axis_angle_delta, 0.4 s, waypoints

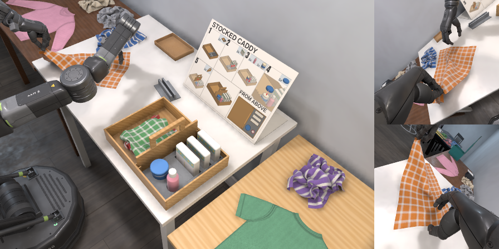R 622 -73 942, 0 -1 -100, -14 99 -1, 47, tips 15 16 124, 24 78 125, 6 78 125, -10 40 66, -21 39 60. L 397 100 1002, 0 0 -100, -100 0 0, 0, tips 13 -43 124, 22 -42 123, 6 -51 127, -10 -43 56, -22 -42 51. Base. Camera 148 -1125 1805, 42 50 -76, 78 -63 1

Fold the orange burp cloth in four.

right position: 0.0 0.0 -0.2; rotation: -0.01 0.03 -1.00 2.0; gripper: 4.9; thumb: 0.0 -0.1 0.0; index: 0.0 0.0 0.0; middle: 0.0 0.1 0.0; ring: 0.0 0.0 0.0; little: 0.0 0.0 0.0
left gripper: 0.0; thumb: 0.7 -3.6 -2.1; index: -0.5 1.2 -0.6; middle: -0.2 2.2 -1.4; ring: 0.0 0.1 0.0; little: 0.0 0.0 0.0
base: 0.0 -0.1 0.0
